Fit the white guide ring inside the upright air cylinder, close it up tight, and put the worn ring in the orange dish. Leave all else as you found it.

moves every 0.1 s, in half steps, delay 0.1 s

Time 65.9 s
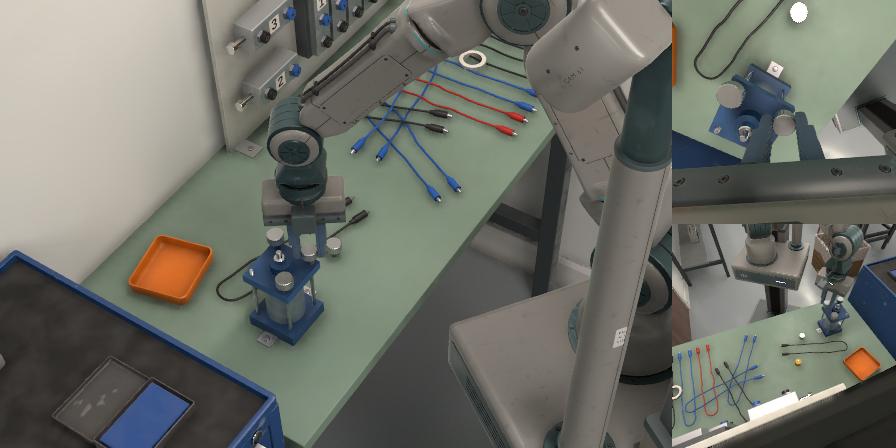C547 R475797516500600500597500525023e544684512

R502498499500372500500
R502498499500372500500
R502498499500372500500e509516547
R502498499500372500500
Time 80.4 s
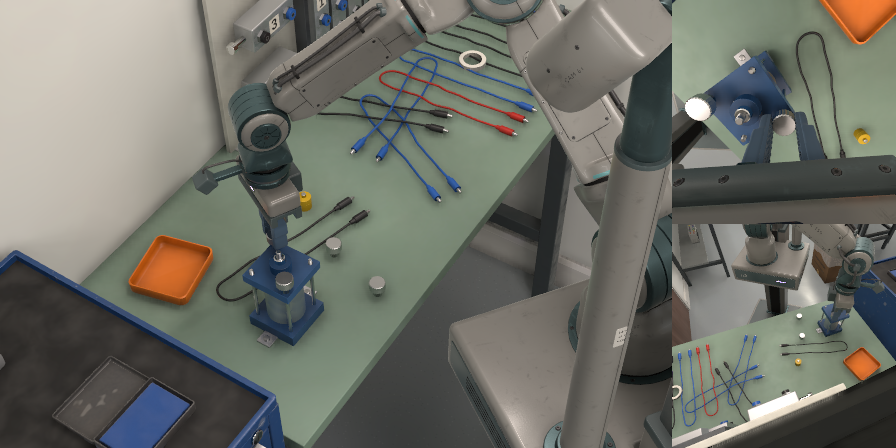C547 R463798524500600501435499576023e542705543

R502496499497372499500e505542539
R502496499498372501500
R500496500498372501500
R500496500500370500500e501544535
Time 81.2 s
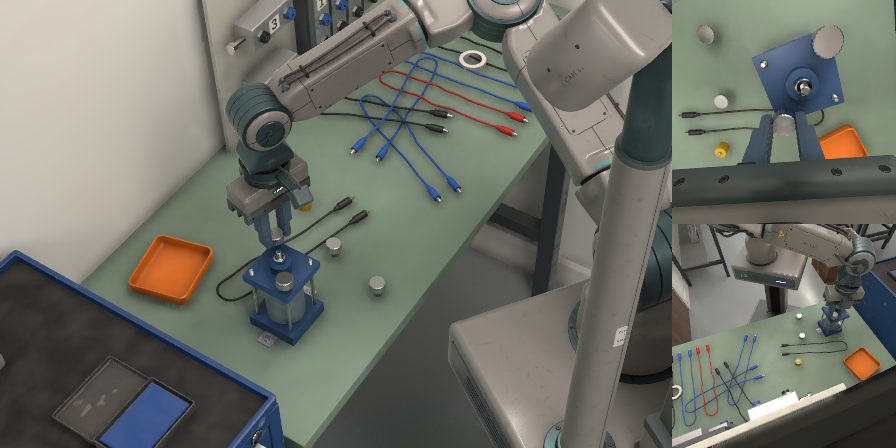C547 R463798524500600500440500420023e543722556

R500496500498460501500
hold
hold
R500500500500500500500
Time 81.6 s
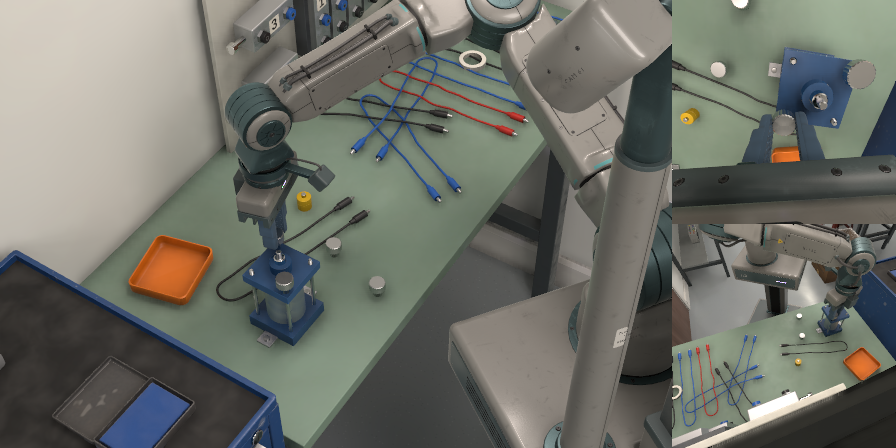C547 R463798524500600500465500406023e543724557

hold
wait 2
R500500500500508500511
R500498500500550500500
R502498499500596500500e503470483
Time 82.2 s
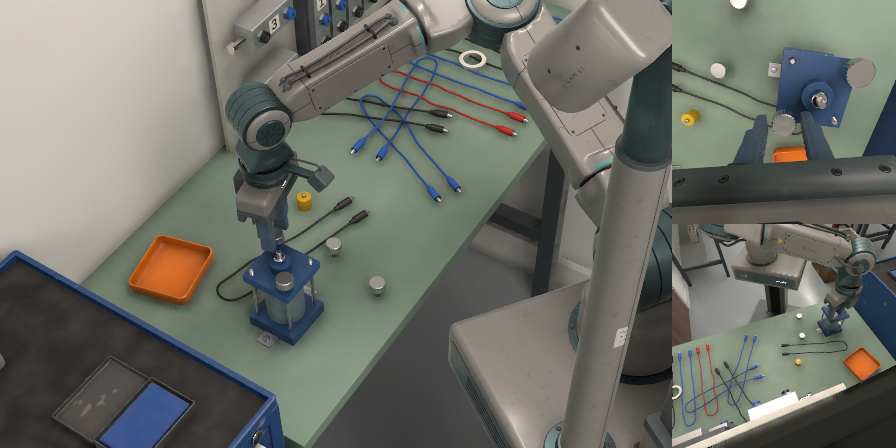C547 R463798524500600500454500411034e543722556

R502496499500622500500
R502498499500628500500
R500498500500628500500e497458470
R500500500502628499500
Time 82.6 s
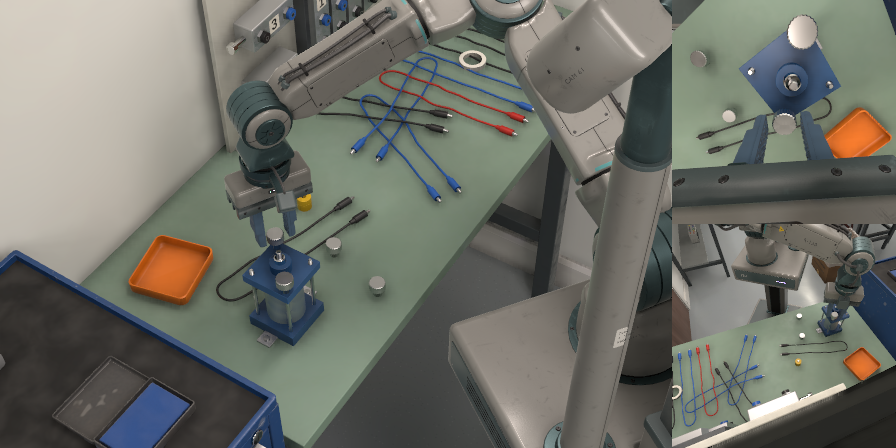C547 R463797524500600500402500478034e543714551

R501500502502628499500e496462469
R500500500500628500500
R501500497500628500500
R500500500499628498500
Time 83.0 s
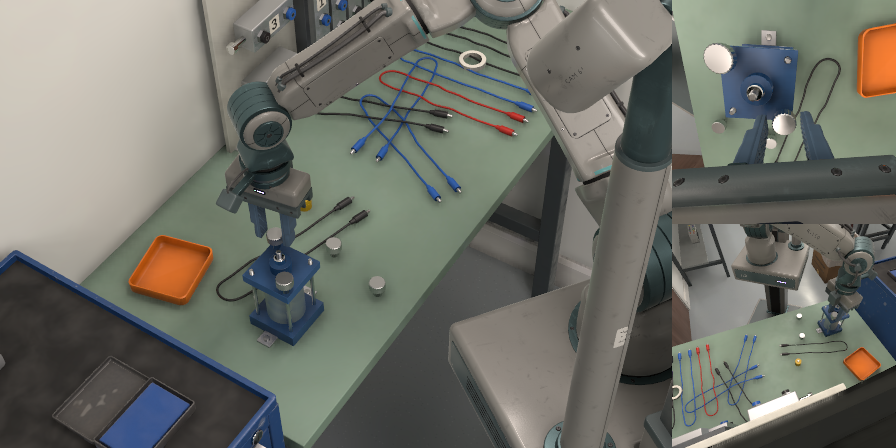C547 R463797524500600500422500563034e542706544

R499498498499628498500e493468461
R501500502500628500500
R501500502502628499500
R500498500502628499500e491472458
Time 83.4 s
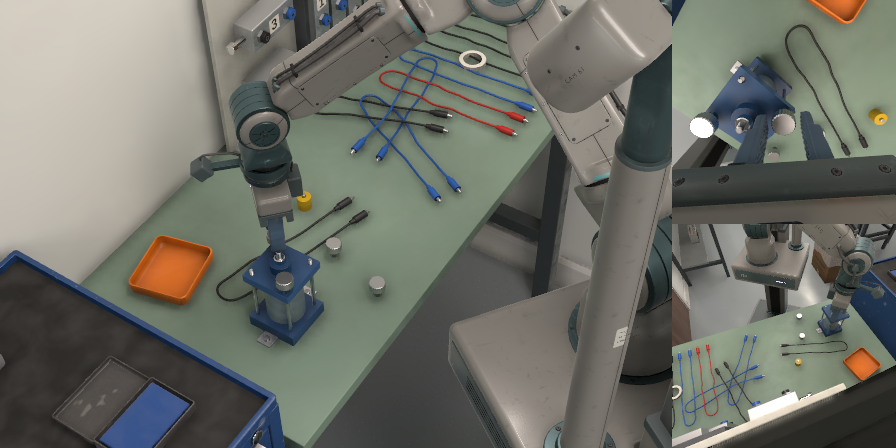C547 R463797524500600500500500600034e541699535

R499498498500628500500
R502500499500628500500
R502500499500628500500
R500500500502628499500e488482461
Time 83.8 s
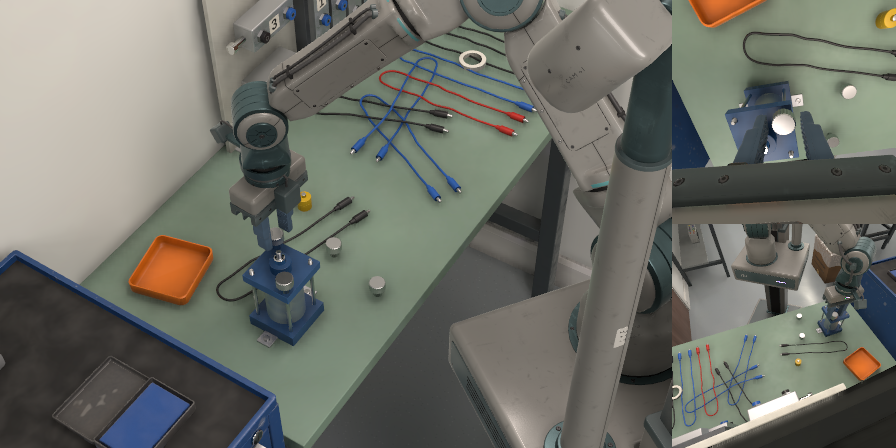C547 R463797524500600500578500562034e539694526

R501500502500628500500
R500500500500628500500
R500500500500628500500
R499500498499628498500
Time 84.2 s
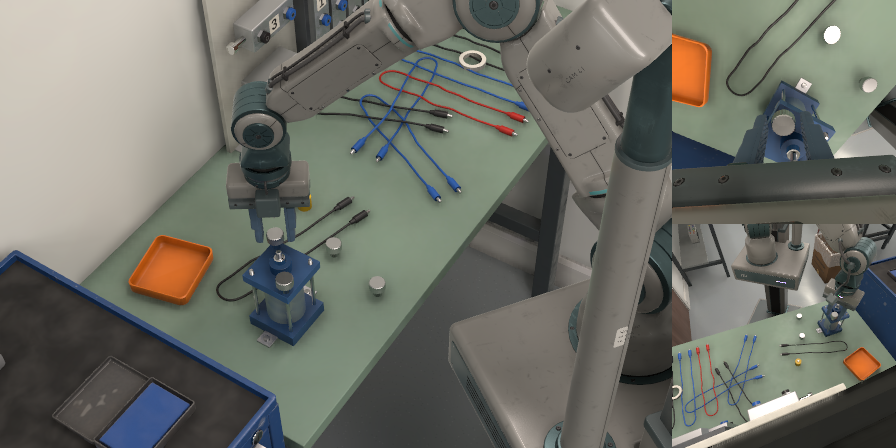C547 R463797524500600500597500478034e536691518

R500500500500628500500
R500498500502628499500e489492468
R502498499502628499500
R501500502500620500500
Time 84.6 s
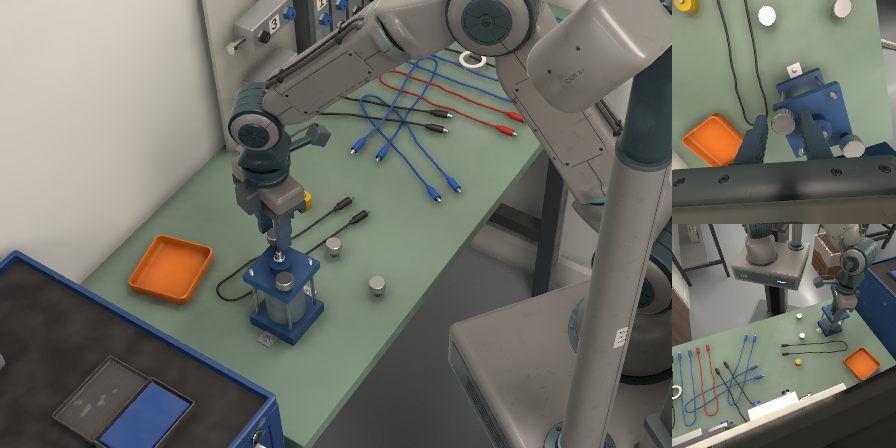C547 R463797524500600500543500410034e534689511

R500500500500578500500
R500500500500532500500
hold
hold
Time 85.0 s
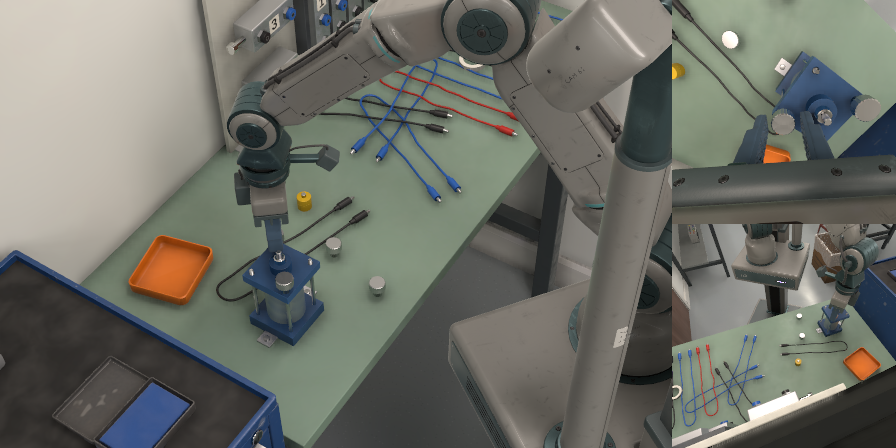C547 R463797524500600500509500400034e533688508

hold
R500500500500450500466
R500500500500400500500
R502500499500374500500e512508539
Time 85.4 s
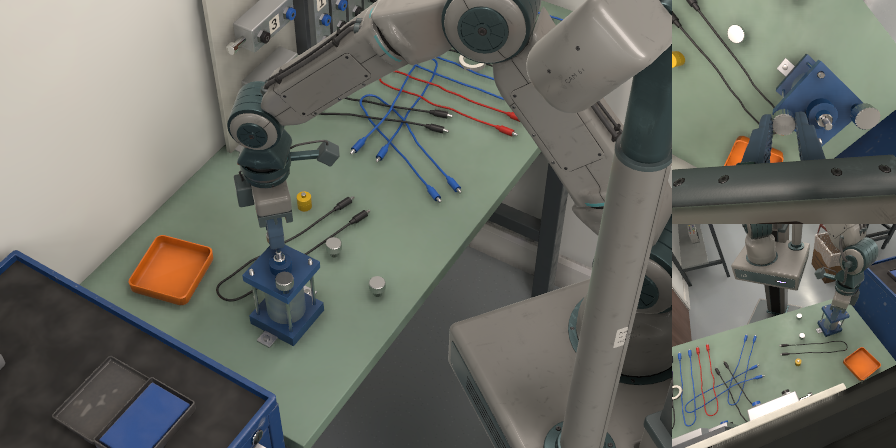C547 R463797524500600500541500409023e534689510

R502500499500372500500
R502500499498372501500
R502500499498372501500
R502500499498372501500
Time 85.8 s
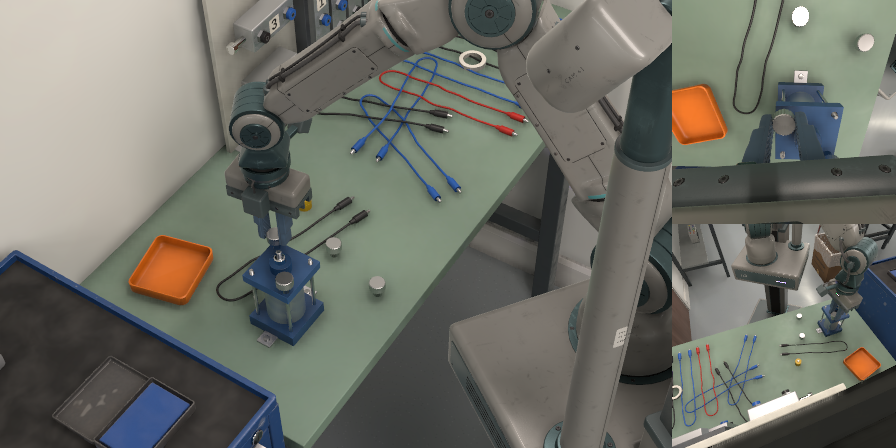C547 R463797524500600500597500475023e536691518

R502500499500370500500e512516543
R502500499500370500500
R502500499498372501500
R502500499497372499500
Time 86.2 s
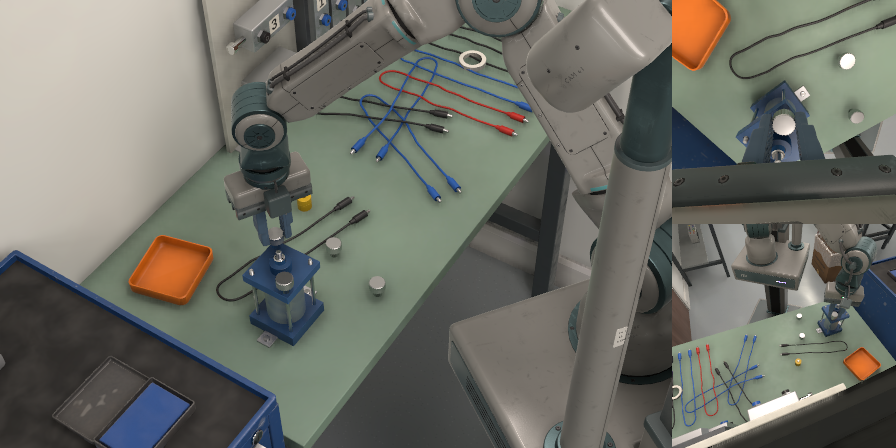C547 R463797524500600501580500560023e539694526

R502498499497372499500e511526546
R502498499498372501500
R500498500498372501500
R500498500498372501500e509532547
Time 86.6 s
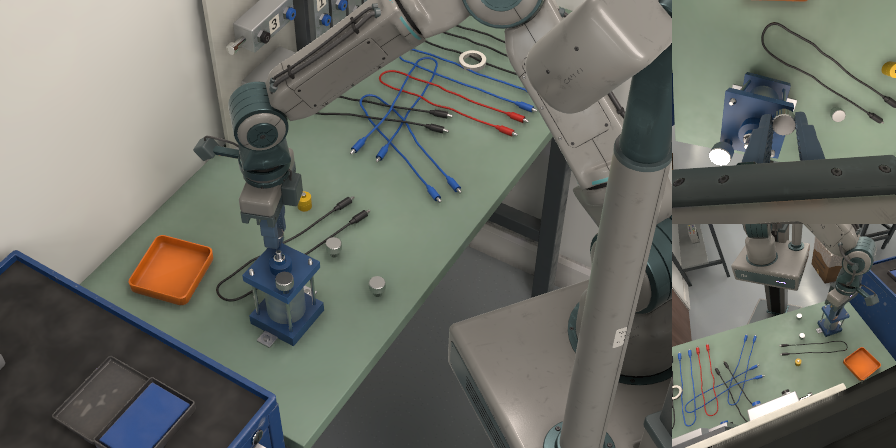C547 R463797524500600501503499600023e541699534

R502498499498372501500
R502498499498372501500
R502498499498372501500e508538545
R502498499497372499500
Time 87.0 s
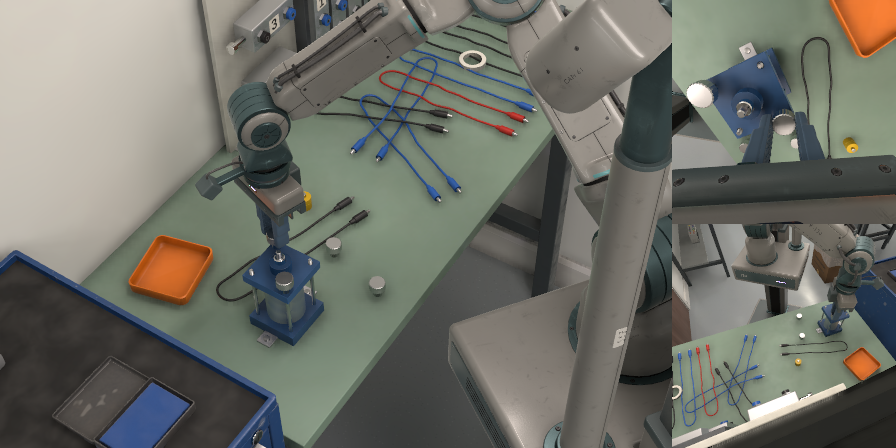C547 R463797524500600501424499565023e542705543

R502498499497372499500
R502498499497372499500e505544538
R502498499497372499500
R502498499498372501500
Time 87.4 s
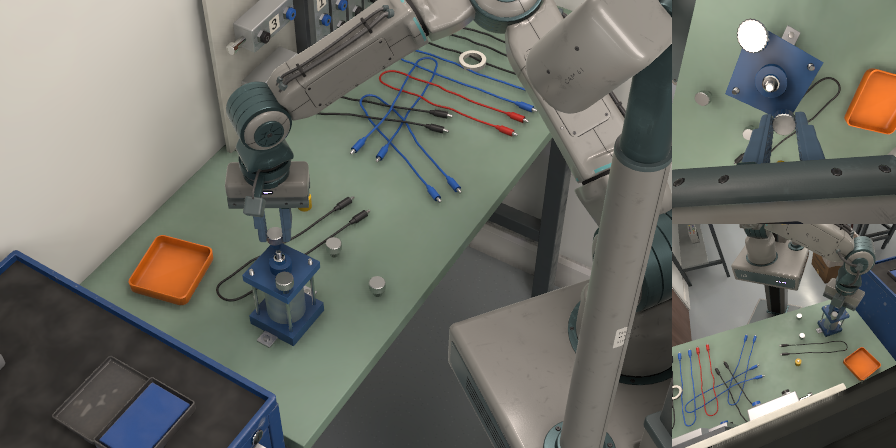C547 R463797524500600500402500481023e543714551

R500498500498372501500e501544530
R500498500498372501500
R500498500498380501500e499542527
R500498500500422500500
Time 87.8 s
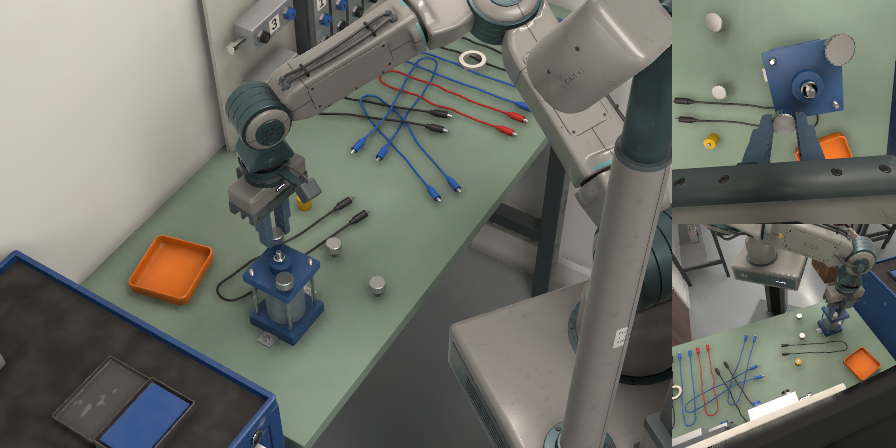C547 R463797524500600500452500412023e543722556

R500498500500468500500
hold
hold
R500498500500550500511
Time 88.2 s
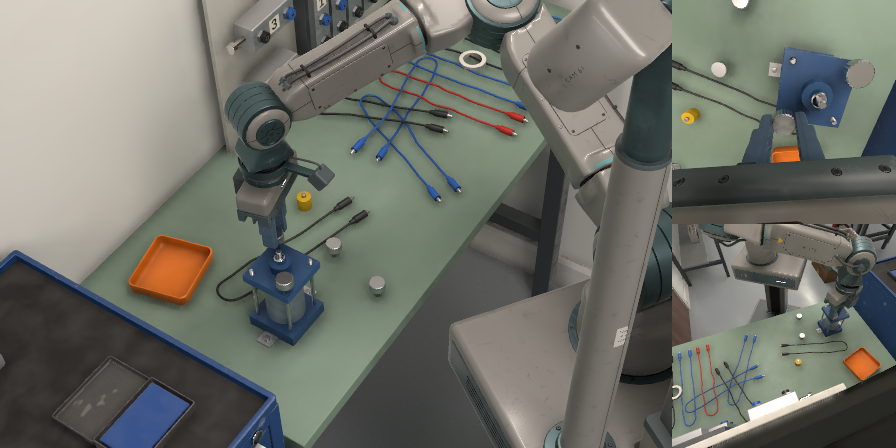C547 R463797524500600500465500406023e543723557

R500498500500600500500e503470483
R502498499500626500500
R502500499500628500500e501462475
R502500499500628500500
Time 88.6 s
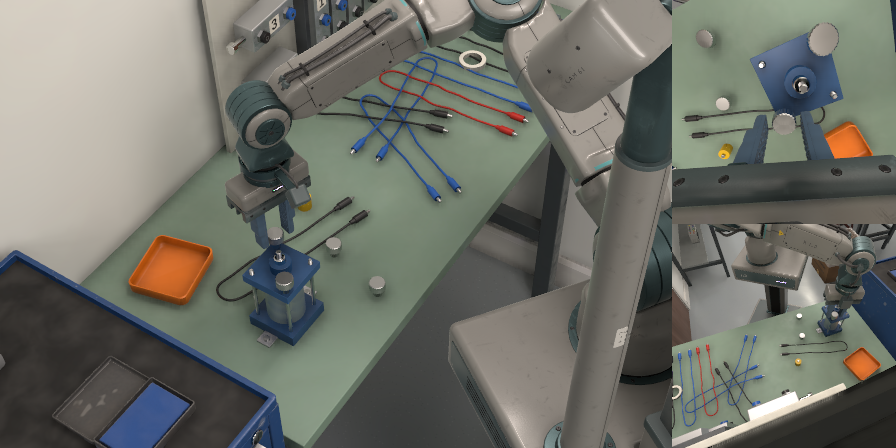C547 R463797524500600500410500457034e543716553

R500500500502628499500
R500500500502628499500e495460467
R500500500500628500500
R502500499500628500500
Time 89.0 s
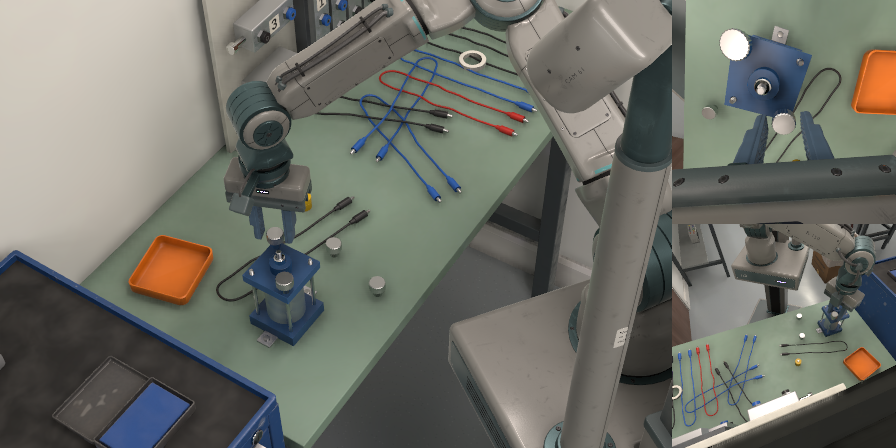C547 R463797524500600500406500533034e543710547

R500498500499628498500
R499498498499628498500e492468460
R501500502500628500500
R501500502502628499500
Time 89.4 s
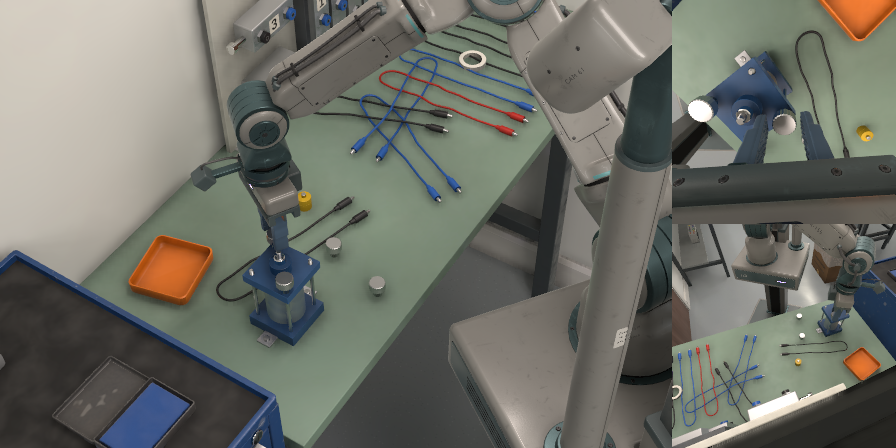C547 R463797524500600500478500598034e541701537

R501498497502628499500e491472458
R499500498502628499500
R501500502500628500500
R500500500500628500500
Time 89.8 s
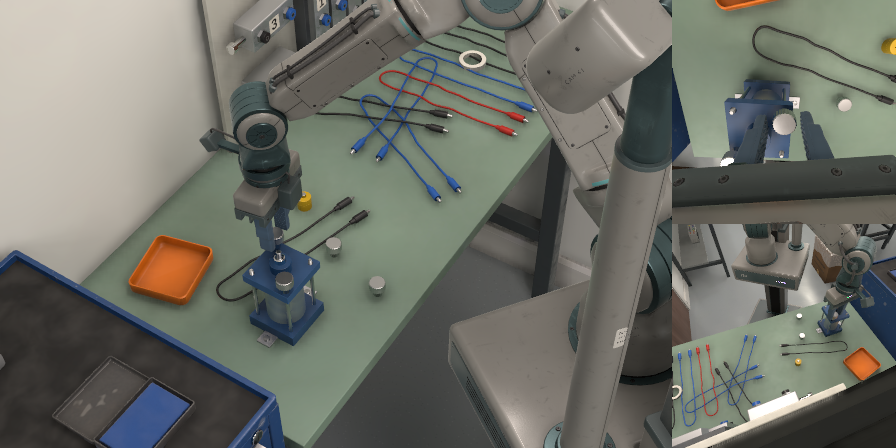C547 R463797524500600500563500578034e539695528

R500500500500628500500e491480462
R500500500500628500500
R503500501502628499500
R502498499502628499500
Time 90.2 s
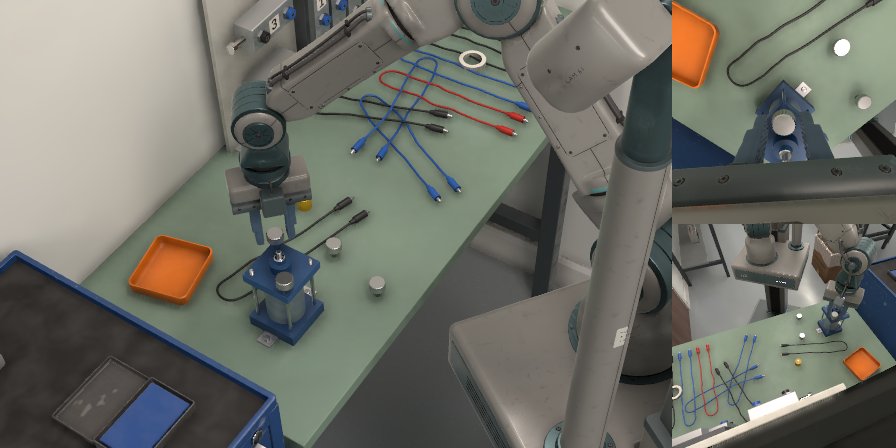C547 R463797524500600500600500500034e537691520

R499498498500628500500e490490465
R500500500500628500500
R501502502500628500500
R500500500502628499500
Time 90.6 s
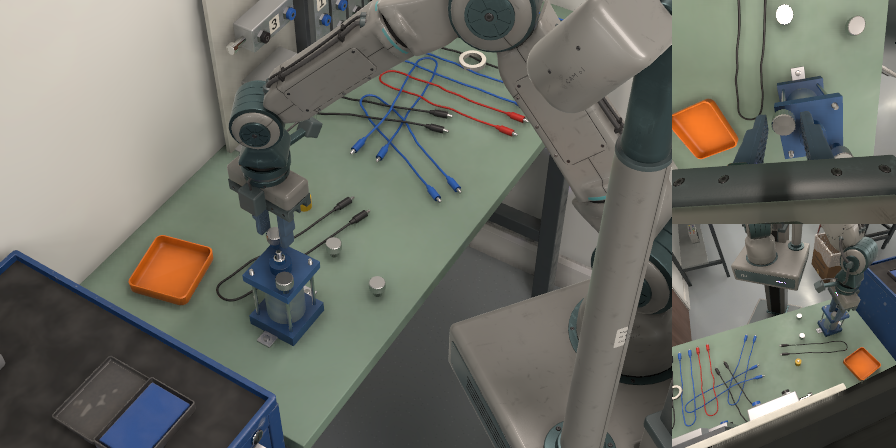C547 R463797524500600500570500429034e536690514

R500498500502620499500
R500498500500578500500
R500500500500532500500
hold
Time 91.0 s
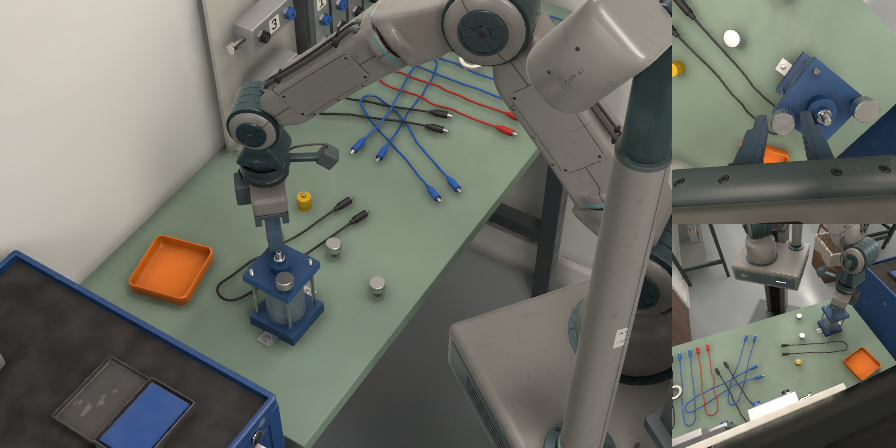C547 R463797524500600500509500400034e533688507

hold
hold
R502500499500450500466e506502522
R502500499500400500500
R502500499498372501500
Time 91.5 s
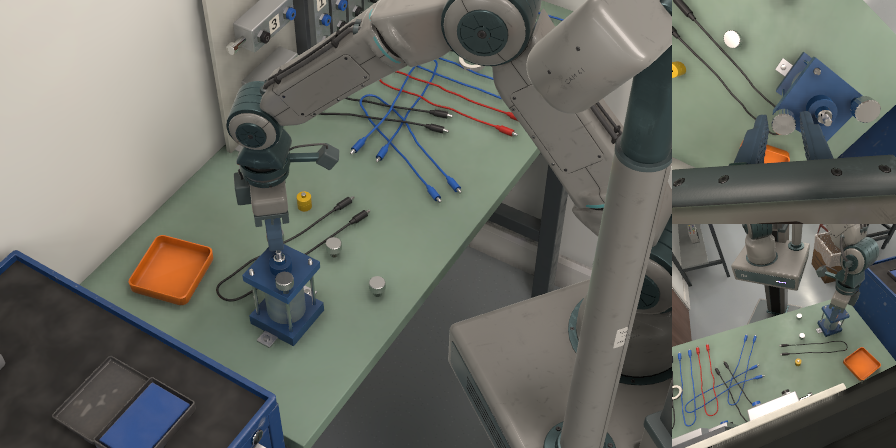C547 R463797524500600500530500405023e534689511

R502500499498372501500
R502500499498372501500
R502500499497372499500e513514542
R502498499497372499500
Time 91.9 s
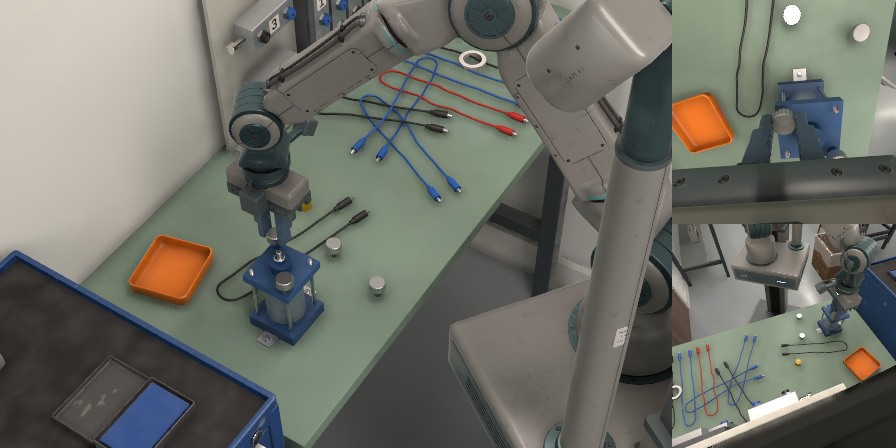C547 R463797524500600501593500464023e537690518

R500498500497372499500
R500498500498372501500
R500498500498372501500e512520548
R500498500498372501500
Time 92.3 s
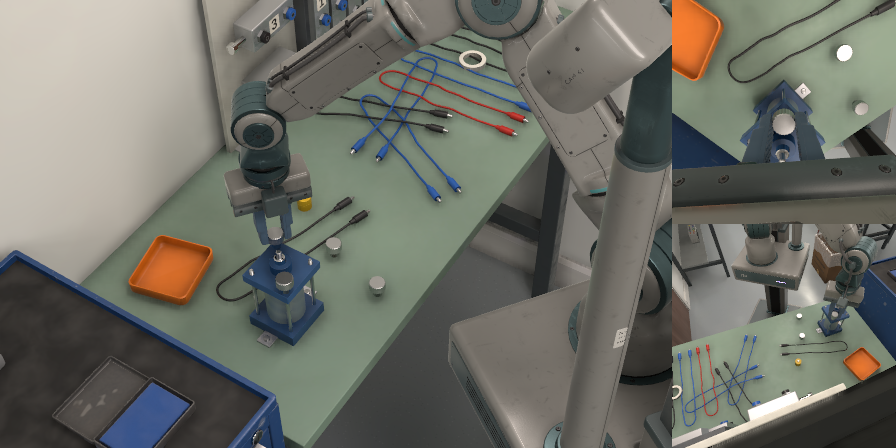C547 R463797524500600500586500551023e539694526

R500498500498372501500
R500498500498372501500
R500498500498372501500e512530548
R500498500498372501500
